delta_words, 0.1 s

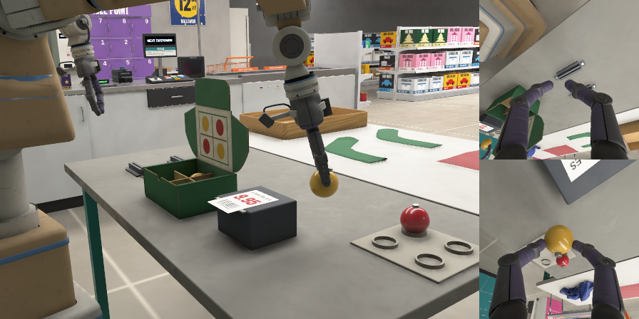R 147 226 778, 25 97 -1, 6 0 100, 40, tips 0 -29 146, 0 28 147. L -403 157 1249, 17 98 1, -4 0 100, 18, tips 0 17 146, 0 -17 147. Base. Camera 358, -1 24 97, 100 3 0

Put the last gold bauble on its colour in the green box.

R left 57 up 5 away 17 cw 1 tipleft 6 close 15t500508498i500490498 L right 0 close 1t500500500i500500500 B500500500
